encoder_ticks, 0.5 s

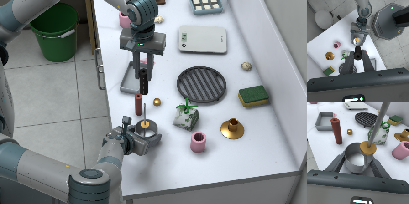R joints -66 138 42 129 4 -25 99, 599 -87 25, 52 63 -58, 77 -64 0, 79. L joints 134 -5 -110 58 -42 96 127, 583 -105 345, 1 0 -100, -93 36 0, 26. Torso joints 548. Camera 437 -1201 1495, 10 65 -76, 99 -15 1
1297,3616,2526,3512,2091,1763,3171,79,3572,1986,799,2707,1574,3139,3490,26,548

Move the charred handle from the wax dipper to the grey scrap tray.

1295,3613,2527,3512,2088,1763,3170,69,3583,2167,756,2944,1537,3053,3490,0,548
